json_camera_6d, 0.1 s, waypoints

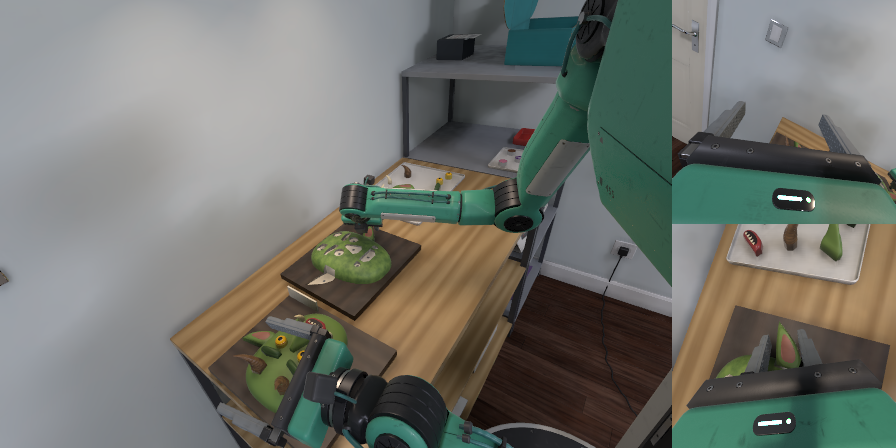R 100 6 1075, 26 30 92, 96 6 -29, 40. L -108 187 466, -88 -10 47, 38 -73 56, 110. Base. Camera 688, -13 -81 -57
{"right": {"position": [0.100, 0.006, 1.075], "rotation": [0.141, -0.951, 0.275, 0.956, 0.058, -0.288], "gripper": 0.040}, "left": {"position": [-0.108, 0.187, 0.466], "rotation": [-0.286, -0.672, -0.684, 0.384, -0.734, 0.560], "gripper": 0.110}, "base": [0.000, 0.000, 0.000]}

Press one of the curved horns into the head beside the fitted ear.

{"right": {"position": [0.133, -0.078, 1.101], "rotation": [0.042, -0.953, 0.300, 0.982, -0.017, -0.190], "gripper": 0.040}, "left": {"position": [-0.108, 0.187, 0.466], "rotation": [-0.285, -0.671, -0.684, 0.385, -0.734, 0.560], "gripper": 0.110}, "base": [0.000, 0.001, 0.000]}
